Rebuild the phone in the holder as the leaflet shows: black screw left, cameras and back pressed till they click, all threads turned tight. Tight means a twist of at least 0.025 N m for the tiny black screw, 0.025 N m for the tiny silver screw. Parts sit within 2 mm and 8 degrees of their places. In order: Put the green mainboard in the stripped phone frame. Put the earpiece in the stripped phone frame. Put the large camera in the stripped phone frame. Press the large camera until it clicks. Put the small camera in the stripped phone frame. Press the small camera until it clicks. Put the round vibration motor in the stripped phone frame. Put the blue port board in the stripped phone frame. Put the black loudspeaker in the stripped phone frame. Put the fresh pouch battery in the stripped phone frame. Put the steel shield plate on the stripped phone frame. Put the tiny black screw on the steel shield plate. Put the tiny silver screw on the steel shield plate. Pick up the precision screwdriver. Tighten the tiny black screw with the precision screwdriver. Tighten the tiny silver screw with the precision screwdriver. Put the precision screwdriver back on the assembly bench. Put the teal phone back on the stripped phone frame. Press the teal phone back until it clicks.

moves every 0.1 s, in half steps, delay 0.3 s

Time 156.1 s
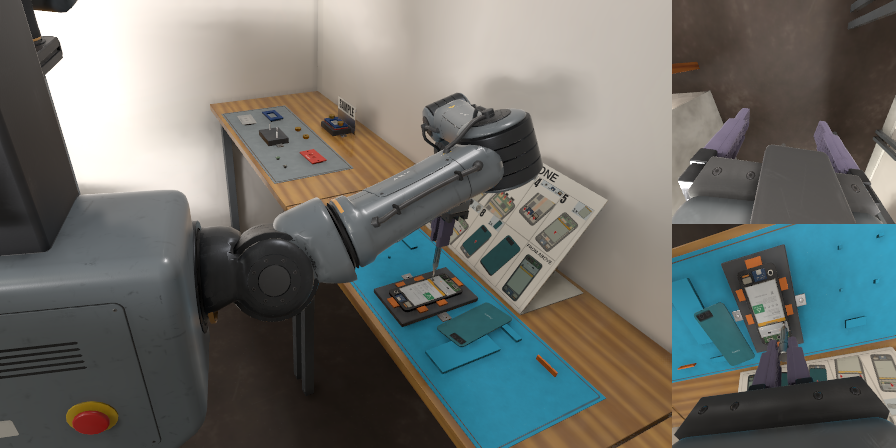C533 R561654471500600500462500592014e556565400 L408700459500600500598500519094e370666381

R500492502500408500500
R500494502500396500500
R500496500500392500500
R500498500500390500500
R500500500500390500500e482468503
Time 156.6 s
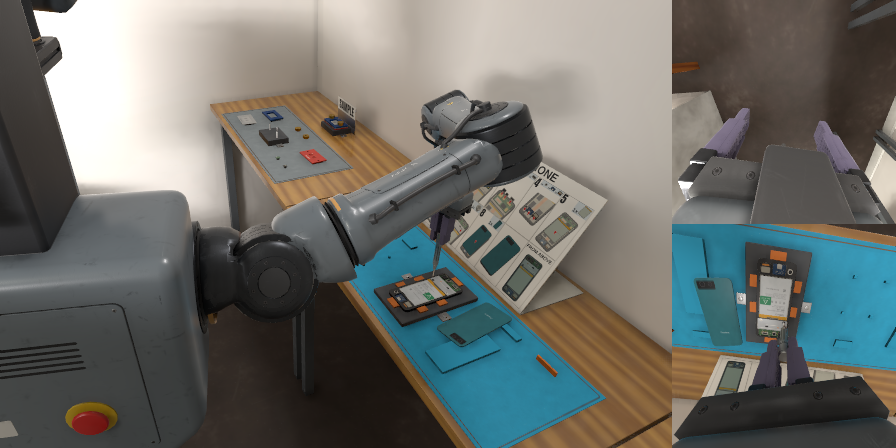C533 R561652471500600500424500564014e554562400 L408700459500600500598500519094e370666381

R500498500500390500500
R500498500500390500500
R500498500502392500500
R502498500502390500500
R500500500500390500500
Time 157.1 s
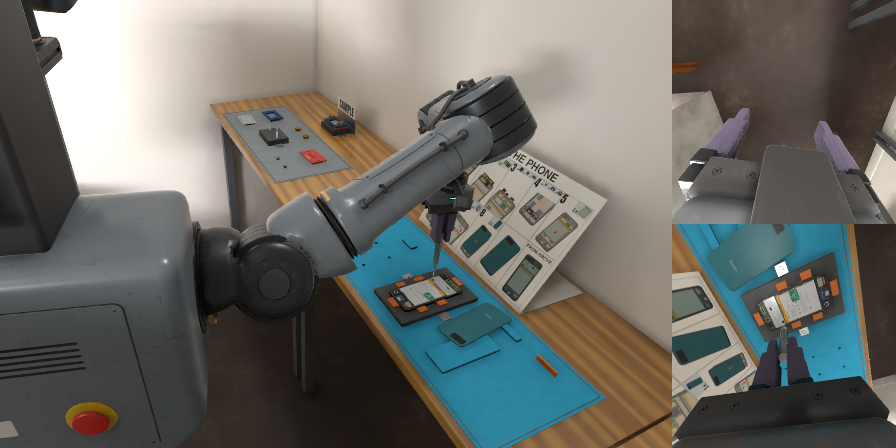C533 R561651471500600500406500466014e550554402 L408700459500600500598500519094e370666381

R500500502500390500500
R500500500500390500500e470470514
R500498500500390500500
R500498500500390500500
R500500500502392500500
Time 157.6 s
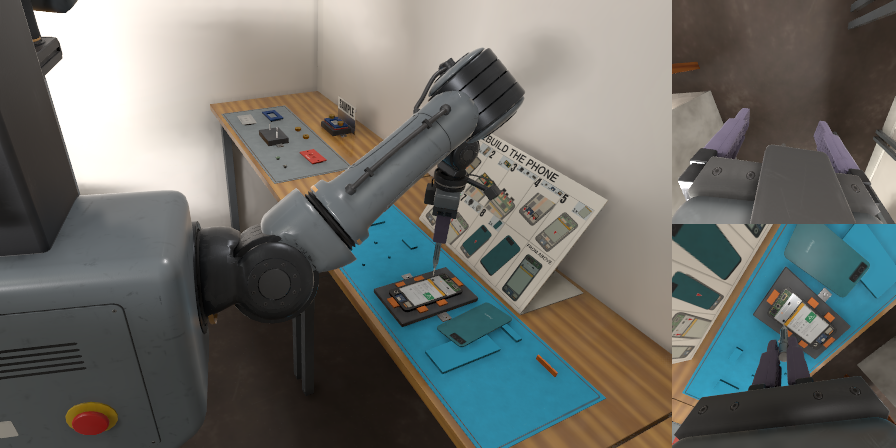C533 R561651471500600500484500401014e545547404 L408700459500600500598500519094e370666381

R500500500502390500500e479484510
R500500500500390500500e491494506
R500500502500390500500e498500502
R500498502500390500500e500500500
R502498500500390500500e500500500
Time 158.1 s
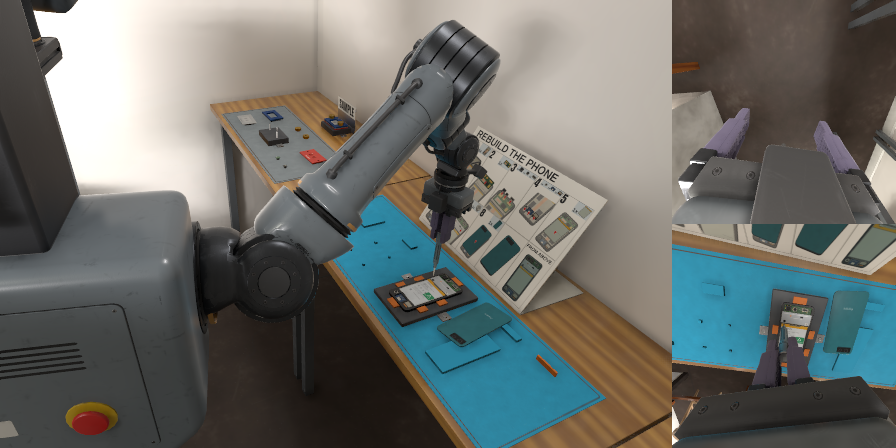C533 R561651471500600500578500438014e537541407 L407700459500600500598500519094e370666381

R500500500500390500500e500500500
R500500500500390500500e500500500
R500500500500392500500e502502500
R500500500500400500500e500500500
R500500500500412500500e498498500
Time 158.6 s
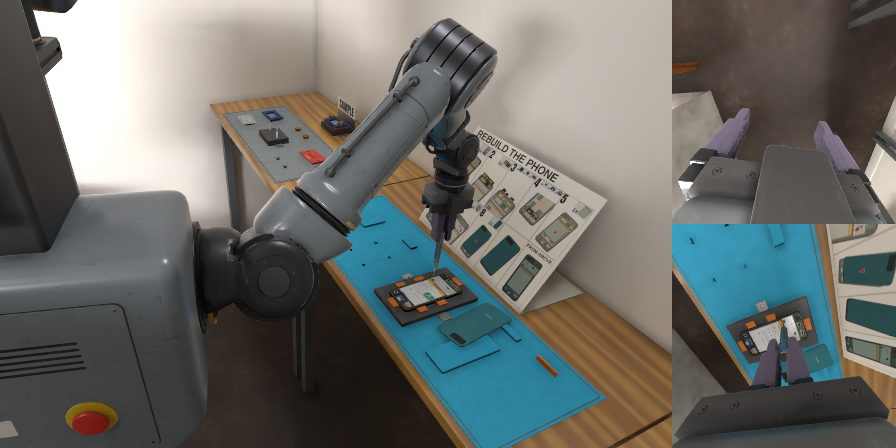C533 R561651471500600500592500538014e537541407 L408700459500600500598500519094e370666381

R500500500500436500500
R500500500500458500500e498500500
R500500500500478500500
hold
hold
